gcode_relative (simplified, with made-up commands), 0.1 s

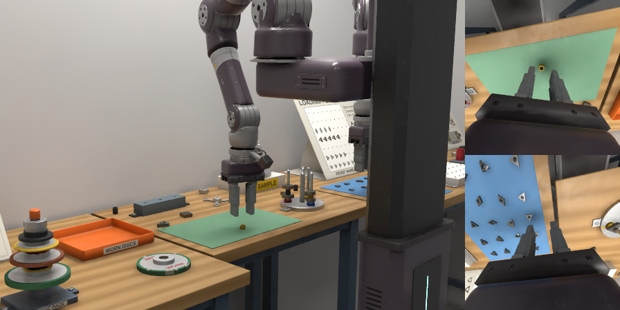R 203 -361 90, 0 0 -100, 0 100 0, 32. L 212 146 51, 0 1 -100, 34 94 1, 31. Base. Camera -811 1201 446, 70 -70 -17, -71 -71 0

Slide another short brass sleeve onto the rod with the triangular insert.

T2 G91 G1 X0.1 Y-0.2 Z-6.4
